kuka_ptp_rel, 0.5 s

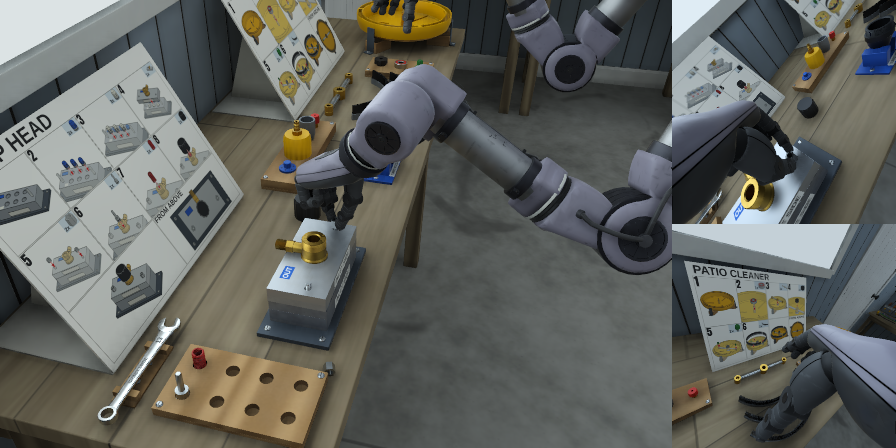R joints 25 -7 123 153 106 -139, 554 -177 1076, 28 18 -94, 62 -78 3, 96, tips 15 -12 123, 26 105 124, 5 106 125, -16 106 122, -40 102 103. L joints 15 24 107 38 -84 -17, 536 336 947, 2 1 -100, -89 46 -2, 1, tips 16 -35 124, 21 -57 125, 5 -45 63, -12 -43 56, -28 -40 50. Torso joints 569. Base. Camera 339 1052 1474, 21 -78 -59, -97 -26 0

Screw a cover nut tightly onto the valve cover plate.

R: PTP_REL {A1 0.14, A2 0.21, A3 -0.11, A4 0.17, A5 0.04, A6 0.08}
L: PTP_REL {A1 1.30, A2 -2.03, A3 -1.58, A4 -1.66, A5 -0.28, A6 -1.06}
L: GRIP(0.0)
L: SET_thumb({thumb_x -3.2, thumb_y 16.9, thumb_z 5.7})
L: SET_index({index_x 1.0, index_y -16.8, index_z 6.3})
